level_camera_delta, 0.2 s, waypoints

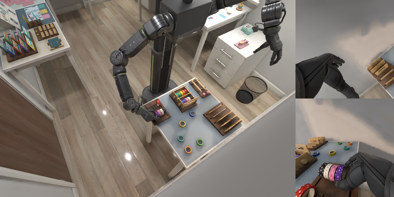R 66 945 475, 64 68 36, 50 -1 -87, 24, tips 13 14 104, 13 62 105, 5 38 53, -9 36 47, -18 35 43. L 585 549 599, 0 100 0, -53 0 85, 81, tips 13 10 103, 18 -89 104, 3 -90 105, -11 -90 102, -24 -88 86. Base. Camera 986, 1 84 54, 100 -1 0

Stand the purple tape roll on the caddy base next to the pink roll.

R500500500500500500485t500508499i500492499m500500500r500500500l500500500 L500500500500500500500 B500500500
